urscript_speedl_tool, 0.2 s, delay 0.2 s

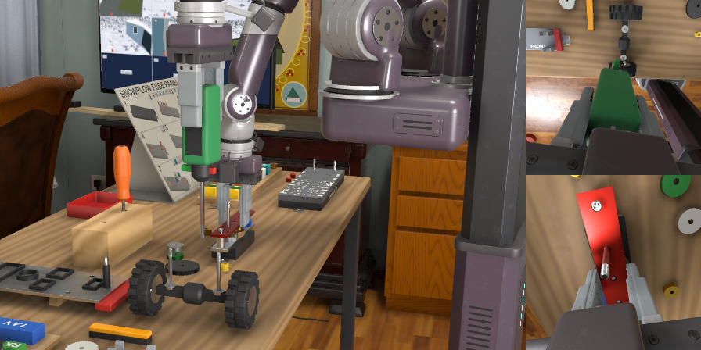R -48 398 1382, 0 100 0, -96 0 27, 31. L -81 147 1015, 1 100 0, 42 0 91, 46. Base. Camera 461, 0 22 98, 100 -2 0

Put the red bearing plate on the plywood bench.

speedl(in_tool([0.002, 0.001, -0.076, 0.01, -0.01, -0.01]), a=5) # right
rq_move(198) # right
speedl(in_tool([0.000, 0.000, 0.000, 0.00, 0.00, 0.00]), a=5) # left
rq_move(157) # left
set_base([0.000, 0.000, 0.00])
